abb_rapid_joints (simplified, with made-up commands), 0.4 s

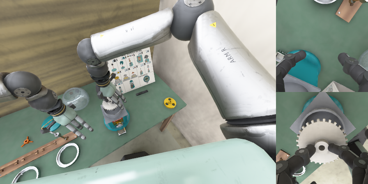R joints 110 -2 -107 95 -69 18 -58, 450 89 244, -1 2 -100, -42 -91 -2, 20, tips 0 -20 144, 23 78 145, 0 18 146, -23 78 145. L joints 109 61 -118 134 -75 -1 26, 377 280 189, 0 0 -100, 69 72 0, 55, tips 0 38 145, 23 -103 129, 0 -35 146, -23 -102 129. Torso joints 727. Base. Camera 126 -11 727, 59 -10 -80, -17 -99 0
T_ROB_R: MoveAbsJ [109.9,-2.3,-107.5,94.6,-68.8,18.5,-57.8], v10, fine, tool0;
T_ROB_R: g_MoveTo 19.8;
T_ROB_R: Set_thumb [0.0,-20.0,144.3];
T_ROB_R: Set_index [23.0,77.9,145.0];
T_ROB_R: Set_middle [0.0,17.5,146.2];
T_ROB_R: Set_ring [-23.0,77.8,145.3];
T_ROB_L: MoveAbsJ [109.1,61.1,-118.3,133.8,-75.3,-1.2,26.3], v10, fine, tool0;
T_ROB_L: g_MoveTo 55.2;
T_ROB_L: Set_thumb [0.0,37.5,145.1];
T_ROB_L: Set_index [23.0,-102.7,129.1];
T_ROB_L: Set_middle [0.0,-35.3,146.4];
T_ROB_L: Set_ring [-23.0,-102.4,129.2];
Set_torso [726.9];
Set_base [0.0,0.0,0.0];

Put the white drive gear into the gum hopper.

T_ROB_R: MoveAbsJ [109.1,-2.4,-108.0,94.4,-68.4,17.7,-57.9], v20, fine, tool0;
T_ROB_R: g_MoveTo 5.2;
T_ROB_R: Set_thumb [0.0,-10.4,140.6];
T_ROB_R: Set_index [23.0,78.1,144.8];
T_ROB_R: Set_middle [0.0,1.8,140.3];
T_ROB_R: Set_ring [-23.0,77.7,145.3];
T_ROB_L: g_MoveTo 55.3;
T_ROB_L: Set_thumb [0.0,37.4,145.1];
T_ROB_L: Set_index [23.0,-102.1,129.5];
T_ROB_L: Set_middle [0.0,-35.0,145.9];
T_ROB_L: Set_ring [-23.0,-102.4,129.3];
Set_base [-0.1,-0.1,0.0];
